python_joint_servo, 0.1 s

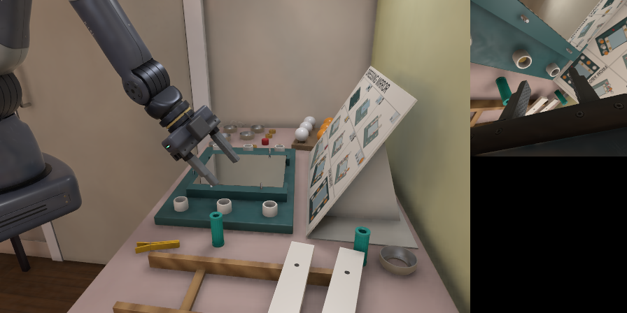R joints 41 35 120 40 -15 11, 361 -314 112, 33 -51 -79, 93 1 38, 60. Torso joints 535. Base. Camera -58 -734 375, 68 63 -37, 66 -75 -5
arm.servo_j([0.723, 0.613, 2.086, 0.704, -0.257, 0.200])
arm.gripper.move(0.060)
torso.move(0.535)
base.move(0.000, 0.000, 0.000)

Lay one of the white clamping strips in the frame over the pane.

arm.servo_j([0.878, 0.618, 2.002, 0.543, -0.061, -0.007])
